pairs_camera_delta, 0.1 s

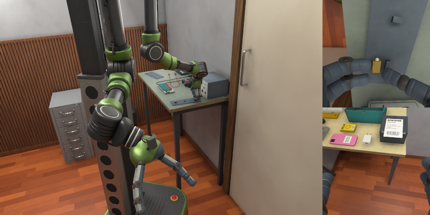R 13 208 561, 45 84 -32, -85 28 -46, 126, tips 0 -75 146, 12 74 147, -12 74 147. L 227 -59 1540, 5 88 48, -26 -45 85, 14, tips 0 16 129, 12 -15 131, -12 -15 130. Base. Camera 648, -6 -90 -43

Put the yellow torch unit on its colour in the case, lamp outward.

R: position x=+0 y=+0 z=+0 | L: position x=+1 y=+8 z=+4 thumb thumb_x=+0 thumb_y=+0 thumb_z=+0 index index_x=+0 index_y=+0 index_z=+0 middle middle_x=+0 middle_y=+0 middle_z=+0 | base forward=+0 left=+0 turn_left=+0.0
